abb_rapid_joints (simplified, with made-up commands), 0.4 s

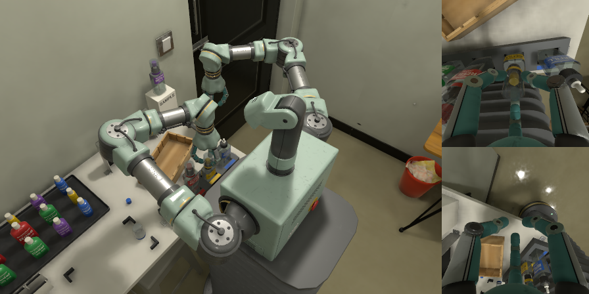R joints 97 52 -94 99 -121 110 17, 502 -301 1030, 0 0 -100, -100 9 0, 28, tips 0 -22 147, 19 11 146, -19 11 147. L joints 102 2 -97 112 -107 95 12, 334 -68 1027, -5 2 -100, 38 -93 -4, 30, tips 0 20 145, 20 -13 145, -21 -13 146. Torso joints 414. Base. Camera -177 450 1958, 42 -49 -77, -77 -64 -2
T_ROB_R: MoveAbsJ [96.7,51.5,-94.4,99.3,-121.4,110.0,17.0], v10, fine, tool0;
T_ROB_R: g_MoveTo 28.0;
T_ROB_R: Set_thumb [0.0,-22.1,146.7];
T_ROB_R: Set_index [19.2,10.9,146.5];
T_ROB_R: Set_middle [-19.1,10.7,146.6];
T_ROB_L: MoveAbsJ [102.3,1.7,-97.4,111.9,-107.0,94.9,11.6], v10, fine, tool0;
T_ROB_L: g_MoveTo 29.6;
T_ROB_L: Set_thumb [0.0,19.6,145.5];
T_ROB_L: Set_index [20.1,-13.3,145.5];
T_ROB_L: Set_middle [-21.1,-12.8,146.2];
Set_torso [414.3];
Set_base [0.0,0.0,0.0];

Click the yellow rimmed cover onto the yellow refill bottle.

T_ROB_R: MoveAbsJ [96.8,51.6,-94.4,99.5,-121.4,110.1,17.1], v10, fine, tool0;
T_ROB_R: g_MoveTo 27.9;
T_ROB_R: Set_index [19.1,10.8,146.5];
T_ROB_R: Set_middle [-19.7,10.6,146.4];
T_ROB_L: MoveAbsJ [103.2,1.9,-96.6,111.8,-105.9,95.6,11.0], v30, fine, tool0;
T_ROB_L: g_MoveTo 14.8;
T_ROB_L: Set_thumb [0.0,10.7,142.2];
T_ROB_L: Set_index [4.2,-4.4,138.5];
T_ROB_L: Set_middle [-2.2,-3.9,137.3];
